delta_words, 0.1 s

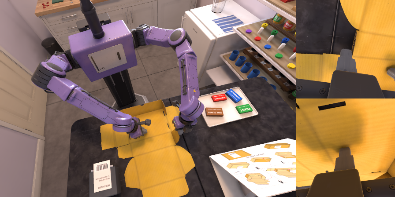R -75 741 233, 36 93 9, -26 1 96, 0. L 112 689 214, -11 98 -15, -96 -14 -24, 0. Base. Camera 760, -6 85 52, 100 7 0

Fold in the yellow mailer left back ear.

R right 2 down 13 away 1 tipaway 1 L left 33 down 6 near 11 tipnear 2 tipleft 2 B500500500
